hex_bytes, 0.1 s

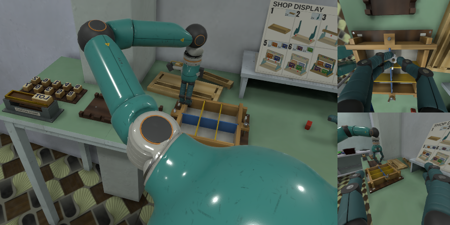R 504 443 596, -71 7 70, 70 1 72, 126, tips 0 -75 146, 12 74 147, -12 74 147. L 92 574 785, -2 100 -4, 32 4 95, 8, tips 0 15 146, 12 -10 147, -12 -11 147. Base. Camera 691, 3 63 78, 100 -5 0

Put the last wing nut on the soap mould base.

8008008008008008000008008008008008008008008008008977CB80D7F88057B0FFF800800800800800800800800800800800800
